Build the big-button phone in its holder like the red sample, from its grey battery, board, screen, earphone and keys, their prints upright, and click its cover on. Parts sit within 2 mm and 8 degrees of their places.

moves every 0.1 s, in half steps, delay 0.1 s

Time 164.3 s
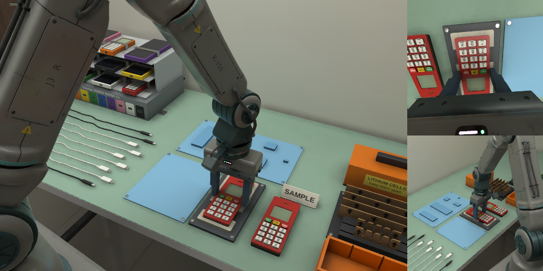C534 R515640395500600500411500546059e471513363

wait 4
R500504500
R500508500
R500510500
R500512500
R500516500
R500518500
R500520500
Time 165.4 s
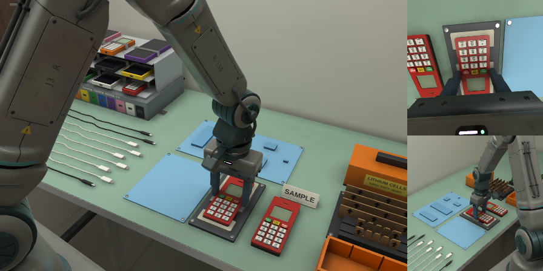C534 R515640395500600500411500547059e471513363

R500522500
hold
hold
R502510499
R501502497501500502513
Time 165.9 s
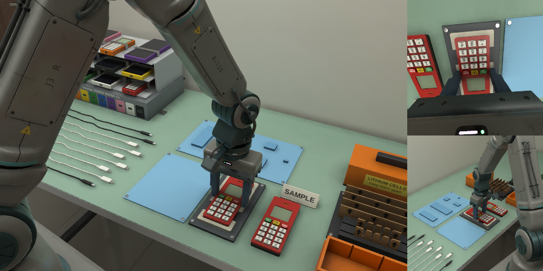C534 R515641395500600500412500547059e471513363

R501500497
hold
hold
R498496501499500498508
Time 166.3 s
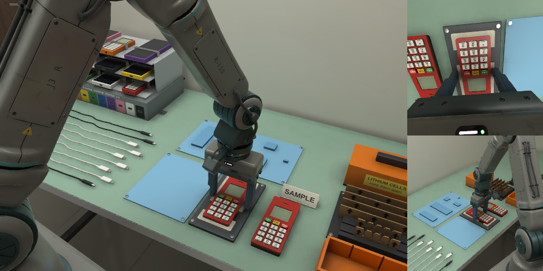C534 R515641395499600501412499547072e472513363

R500482500
R500460500
R499434496
R497420491
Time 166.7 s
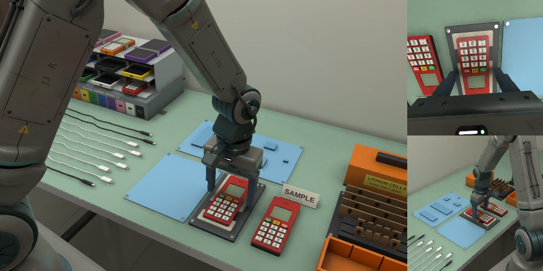C534 R515635395500600500412500547080e466509360

R496424489
R495440491
R496468495
R499490498
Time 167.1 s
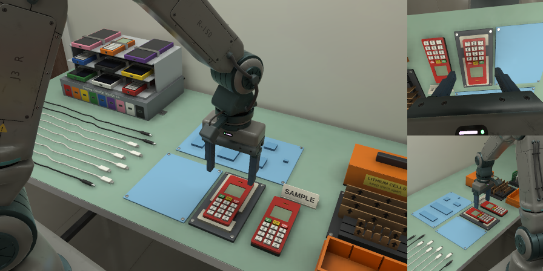C534 R514620393501600500412500547080e458505354

hold
hold
hold
hold
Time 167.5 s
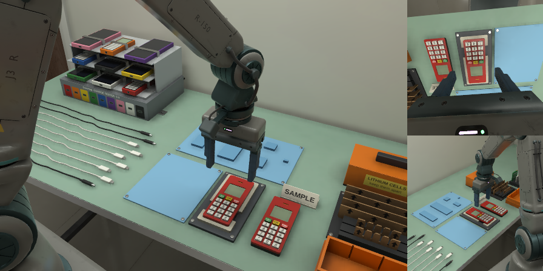C534 R514619393500600500412500547080e458505354

hold
hold
hold
hold
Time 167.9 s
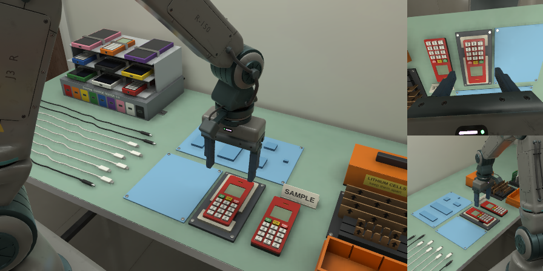C534 R514619393500600500412500547080e458505354

hold
hold
hold
hold
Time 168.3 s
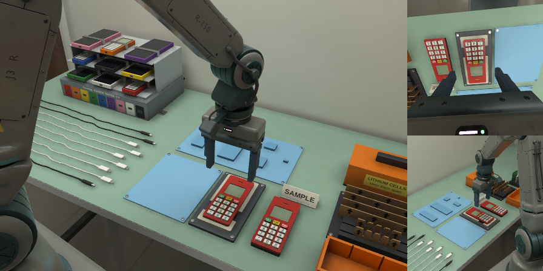C534 R514619393500600500412500547080e458505354

done
